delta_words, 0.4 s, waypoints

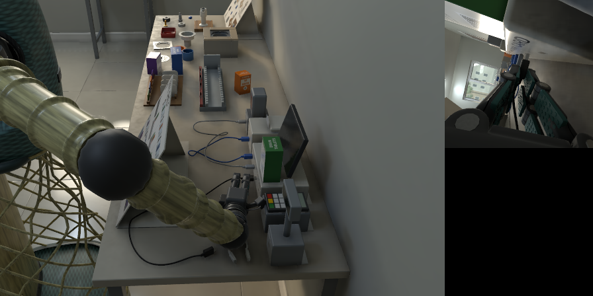R 67 813 979, 15 8 99, 1 100 -8, 10. Base. Camera 853, 1 58 82, 100 -1 0

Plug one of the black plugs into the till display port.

R right 4 up 1 tipaway 0 close 4 B500500500
